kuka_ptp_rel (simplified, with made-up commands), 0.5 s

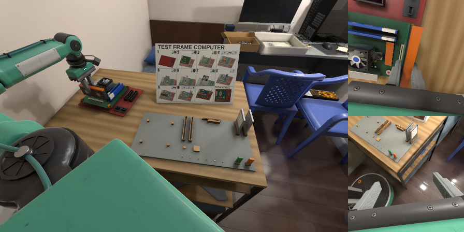R joints 134 71 -124 119 -49 54 137, 502 -243 286, 18 66 -73, 97 -22 4, 110. L joints 94 110 -93 95 89 -91 -83, 311 745 125, 0 0 -100, -93 -37 0, 20. Torso joints 600. Base. Head 40 47. Camera 114 53 571, 52 44 -73, 64 -77 0

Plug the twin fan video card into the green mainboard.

R: PTP_REL {A1 -0.03, A2 0.03, A3 -0.04, A4 0.06, A5 -0.06, A6 -0.07, A7 -0.01}
L: PTP_REL {A1 0.04, A2 -0.12, A3 -2.95, A4 -3.00, A5 -0.08, A6 2.99, A7 -2.80}
L: GRIP(0.5)
